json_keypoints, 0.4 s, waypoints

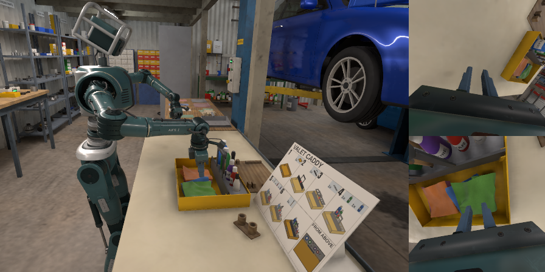R 458 -397 131, 10 19 -98, 1 -98 -19, 22. L 414 214 134, 15 -48 -87, 20 -84 50, 22. Base. Camera 304 -1300 588, 17 93 -31, 99 -16 4
{"right": {"points": [446.9, -419.8, 248.1, 458.3, -376.0, 135.0, 458.5, -417.4, 126.8]}, "left": {"points": [396.0, 271.0, 237.9, 417.9, 196.1, 144.3, 409.3, 231.8, 123.3]}, "base": [0.0, 0.0, 0.000]}

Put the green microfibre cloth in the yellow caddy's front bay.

{"right": {"points": [438.1, -357.9, 271.1, 456.0, -336.1, 152.6, 456.3, -378.3, 152.4]}, "left": {"points": [396.1, 271.0, 238.1, 418.0, 196.0, 144.5, 409.5, 231.7, 123.5]}, "base": [0.0, 0.1, 0.000]}
